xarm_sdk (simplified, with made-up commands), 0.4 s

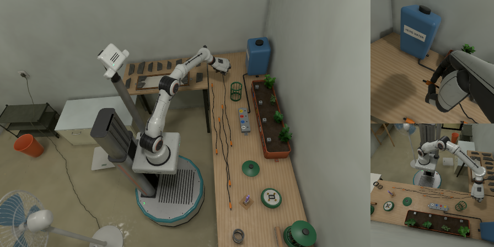R 482 710 161, -1 24 -97, 100 8 1, 0, tips 25 53 154, 26 79 156, 9 64 89, -14 61 79, -31 59 72. Base. Camera 503 -638 1402, -18 55 -81, 98 10 -14
arm.set_servo_cartesian([482.5, 710.2, 161.1, 179.4, -14.1, 94.8])
arm.set_gripper_position(0)
arm.move_thumb(24.6, 53.4, 153.8)
arm.move_index(26.1, 78.7, 155.9)
arm.move_middle(9.1, 64.0, 89.1)
arm.move_ring(-14.1, 60.8, 79.3)
arm.move_little(-31.0, 59.3, 72.4)
base.move(0.0, 0.0, 0.0)

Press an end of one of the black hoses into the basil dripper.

arm.set_servo_cartesian([485.4, 681.8, 247.5, 175.3, -10.6, 112.4])
arm.set_gripper_position(4)
arm.move_thumb(28.4, 76.7, 140.7)
arm.move_index(31.3, 56.8, 142.1)
arm.move_middle(9.2, 64.0, 89.0)
arm.move_ring(-14.3, 61.2, 78.6)
arm.move_little(-30.2, 58.9, 73.0)
